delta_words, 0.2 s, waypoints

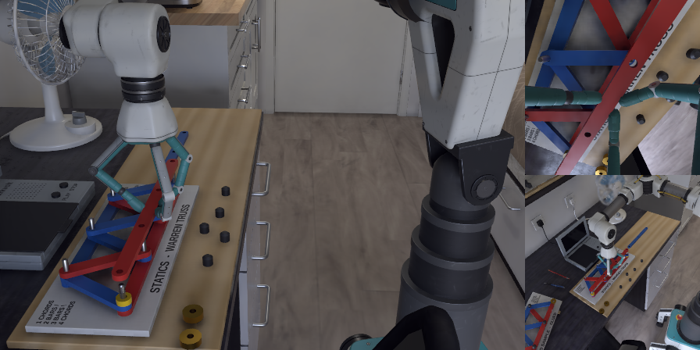R -165 454 749, 0 100 -3, 100 0 -6, 20, tips 0 -21 166, 13 8 166, -10 8 167. Base. Camera 513, 0 44 90, 100 0 0

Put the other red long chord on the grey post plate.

R down 10 tipaway 0 close 15t500504498i499499499m502496497 B500500500
